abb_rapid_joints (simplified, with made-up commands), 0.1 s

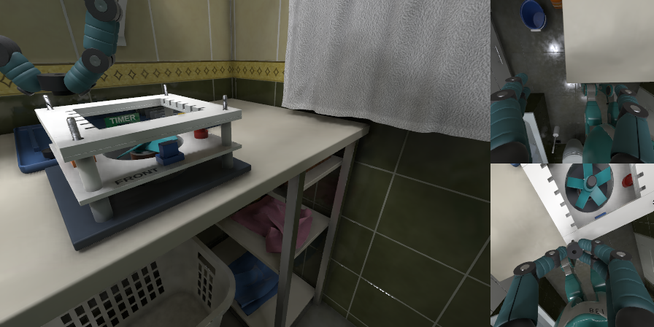R joints 117 53 -64 126 98 -99 -150, 385 -64 887, 7 -3 -100, -34 -94 0, 15, tips 0 -15 145, 12 17 146, -12 17 146. L joints 76 82 -18 131 -76 111 -21, 382 269 904, 0 0 -100, 0 -100 0, 126, tips 0 75 145, 12 -74 147, -12 -74 147. Torso joints 345. Base. Head -40 26. Camera 160 -59 896, 69 -58 -44, -64 -77 0
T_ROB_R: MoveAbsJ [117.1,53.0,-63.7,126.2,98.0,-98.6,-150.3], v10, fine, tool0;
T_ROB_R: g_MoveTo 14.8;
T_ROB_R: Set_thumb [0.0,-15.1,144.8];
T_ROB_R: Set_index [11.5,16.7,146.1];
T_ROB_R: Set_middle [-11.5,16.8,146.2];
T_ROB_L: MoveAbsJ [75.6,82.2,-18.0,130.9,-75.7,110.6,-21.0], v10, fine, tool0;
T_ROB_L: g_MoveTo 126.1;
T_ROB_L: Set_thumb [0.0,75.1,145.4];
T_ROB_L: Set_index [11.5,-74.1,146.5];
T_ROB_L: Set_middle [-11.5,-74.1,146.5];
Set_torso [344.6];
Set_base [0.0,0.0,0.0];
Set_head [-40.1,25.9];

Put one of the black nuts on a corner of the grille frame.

T_ROB_R: MoveAbsJ [117.0,52.7,-63.9,126.0,98.0,-98.8,-150.4], v20, fine, tool0;
T_ROB_R: g_MoveTo 0.3;
T_ROB_R: Set_thumb [0.0,-3.5,139.7];
T_ROB_R: Set_index [11.5,7.8,143.2];
T_ROB_R: Set_middle [-11.5,7.0,143.1];
